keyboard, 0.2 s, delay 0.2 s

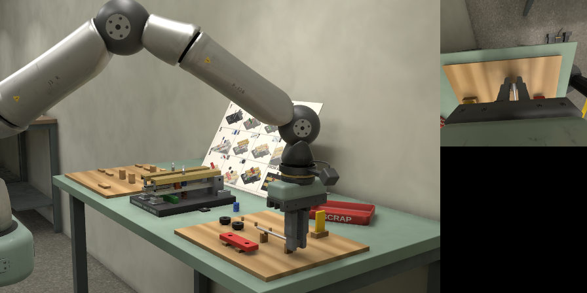R 144 335 947, 0 100 0, -82 0 -57, 14. Base. Camera 373, 0 16 99, 100 0 0

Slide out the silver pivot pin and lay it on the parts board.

> f2 x14
